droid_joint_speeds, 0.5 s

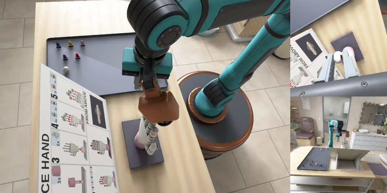R joints -13 -3 89 0 94 -60, 603 126 236, 0 0 -100, -96 29 0, 19. Camera 723 382 692, -23 -42 -88, -96 26 12

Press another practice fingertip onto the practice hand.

[-0.19, 0.07, -0.15, 0.00, 0.09, -0.20, 0.91]
